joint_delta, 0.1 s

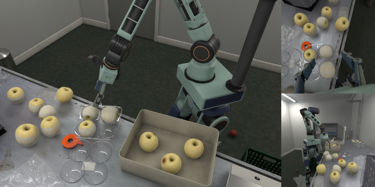R joints 49 29 60 123 112 -35 73, 534 -17 144, 41 -10 -91, -25 -97 0, 102. Torso joints 433. Camera 575 754 845, -22 -70 -68, -95 30 0

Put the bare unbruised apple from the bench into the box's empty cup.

R524536478454479505453501
